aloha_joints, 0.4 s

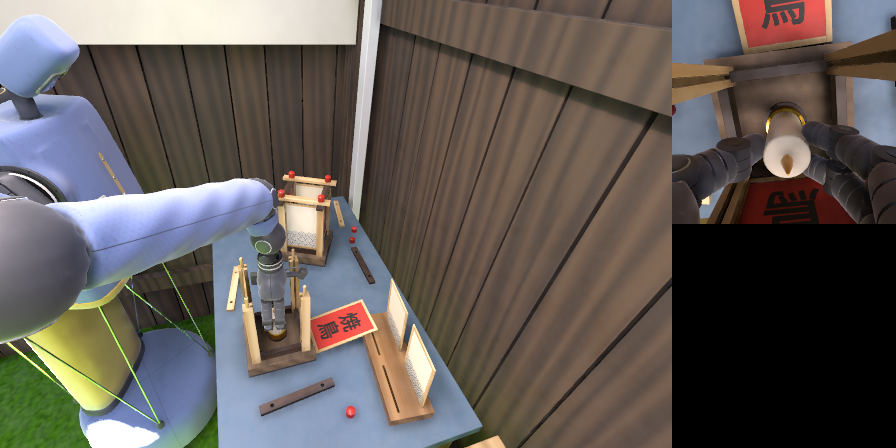R joints 123 40 -125 127 -65 12 -104, 613 -205 896, 0 0 -100, 11 -99 0, 28, tips 0 -26 176, 15 24 178, -15 25 178. Torso joints 591. Base. Camera 735 -776 1626, 4 80 -60, 100 -1 5
[2.142, 0.690, -2.187, 2.212, -1.138, 0.211, -1.823, 0.18, 0.000, -0.026, 0.176, 0.015, 0.024, 0.178, -0.015, 0.025, 0.178, 0.591, 0.000, 0.000, 0.000]

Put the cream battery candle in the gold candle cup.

[2.127, 0.689, -2.190, 2.209, -1.133, 0.195, -1.825, 0.09, 0.000, -0.016, 0.173, 0.015, 0.016, 0.176, -0.015, 0.016, 0.176, 0.591, 0.000, 0.000, 0.000]
